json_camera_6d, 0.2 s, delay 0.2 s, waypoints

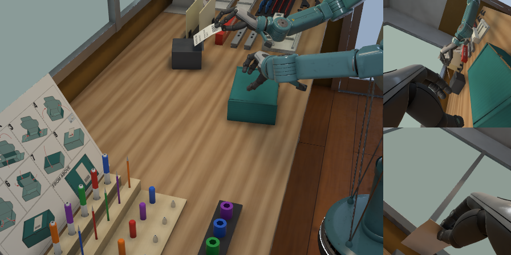R 97 -365 1854, -92 32 24, -40 -77 -49, 0, tips 15 40 124, 21 50 125, 4 53 125. L 172 -146 1535, -43 47 77, 1 85 -52, 46, tips 15 -16 125, 22 -77 126, 4 -78 125. Base. Camera 879, 1 -84 -55
{"right": {"position": [0.097, -0.365, 1.854], "rotation": [-0.030, 0.548, -0.836, -0.399, -0.773, -0.492], "gripper": 0.000, "thumb": [0.015, 0.040, 0.124], "index": [0.021, 0.050, 0.125], "middle": [0.004, 0.053, 0.125]}, "left": {"position": [0.172, -0.146, 1.535], "rotation": [0.903, 0.217, 0.370, 0.009, 0.853, -0.522], "gripper": 0.046, "thumb": [0.015, -0.016, 0.125], "index": [0.022, -0.077, 0.126], "middle": [0.004, -0.078, 0.125]}, "base": [0.000, 0.000, 0.000]}

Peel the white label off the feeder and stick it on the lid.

{"right": {"position": [0.119, -0.342, 1.821], "rotation": [-0.010, 0.547, -0.837, -0.397, -0.771, -0.499], "gripper": 0.001, "thumb": [0.016, 0.049, 0.121], "index": [0.021, 0.046, 0.124], "middle": [0.004, 0.050, 0.124]}, "left": {"position": [0.173, -0.146, 1.535], "rotation": [0.901, 0.213, 0.377, 0.017, 0.853, -0.522], "gripper": 0.046, "thumb": [0.015, -0.016, 0.125], "index": [0.022, -0.077, 0.126], "middle": [0.004, -0.077, 0.125]}, "base": [0.000, 0.000, 0.000]}
